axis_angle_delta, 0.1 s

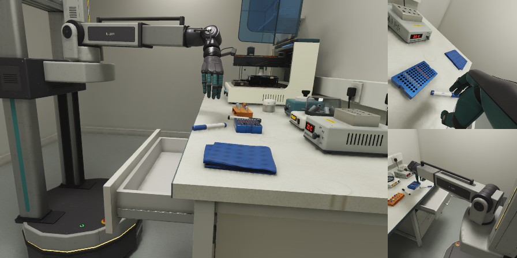R 694 -301 916, 0 5 -100, 10 -99 -5, 46, tips 15 17 122, 21 78 123, 4 78 123, -12 79 120, -28 81 107. Camera 686 -1213 1009, -7 97 -24, 100 8 3

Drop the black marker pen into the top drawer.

position: 2.3 5.3 -0.5; rotation: 0.07 0.03 -1.00 8.5; gripper: 4.6; thumb: 0.0 -0.1 0.0; index: 0.0 0.0 0.0; middle: 0.0 0.0 0.0; ring: 0.0 0.0 0.0; little: 0.0 0.0 0.1
